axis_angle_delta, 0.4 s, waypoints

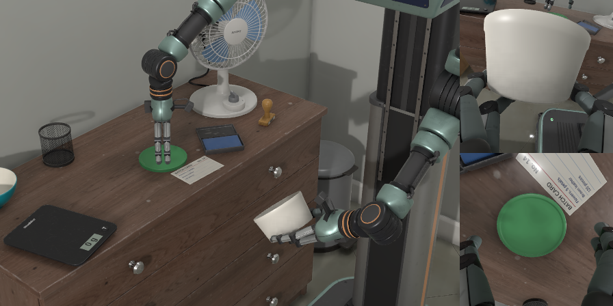R 250 -531 51, 0 2 -100, 75 66 1, 126, tips 0 -88 137, 12 87 139, -12 87 138. L 338 -40 59, 0 -89 -45, -99 -5 9, 78, tips 0 53 145, 12 -67 145, -12 -18 144. Camera 1503 748 1099, -66 -55 -52, -64 77 -1

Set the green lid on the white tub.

right position: -0.2 -1.0 -0.6; rotation: -0.67 0.18 -0.72 1.4; thumb: 0.0 0.0 0.0; index: 0.0 0.1 -0.1; middle: 0.0 0.0 0.0
left position: 0.0 0.0 0.0; rotation: -0.95 -0.29 -0.11 0.1; gripper: 6.3; thumb: 0.0 -2.4 -0.2; index: 0.0 3.7 0.1; middle: 0.0 0.0 0.0
